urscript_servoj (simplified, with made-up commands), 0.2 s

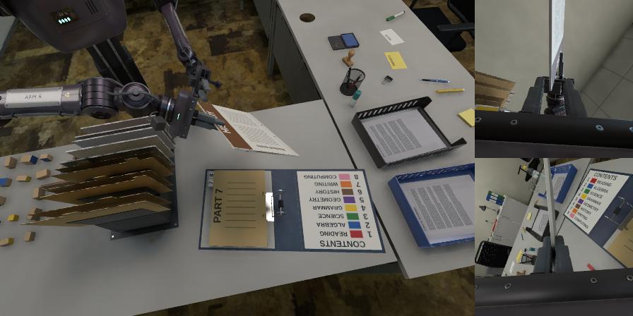R joints 73 15 -81 79 -22 -16 132, 642 183 1123, 55 73 -41, 27 -62 -74, 4. L joints -40 18 -2 113 6 37 -45, 433 234 1024, 93 -20 32, -17 55 82, 26. Torso joints 819. Base. Camera 982 62 1616, -41 20 -89, 52 85 -5
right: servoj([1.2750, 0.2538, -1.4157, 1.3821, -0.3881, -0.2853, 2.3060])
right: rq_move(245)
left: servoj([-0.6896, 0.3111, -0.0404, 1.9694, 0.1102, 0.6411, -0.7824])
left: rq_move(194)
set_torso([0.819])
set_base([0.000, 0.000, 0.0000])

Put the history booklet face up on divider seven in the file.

right: servoj([1.2017, 0.2366, -1.4460, 1.3870, -0.2740, -0.3281, 2.3475])
right: rq_move(255)
left: servoj([-0.6892, 0.3110, -0.0409, 1.9685, 0.1103, 0.6419, -0.7828])
set_base([0.000, 0.000, -0.0003])
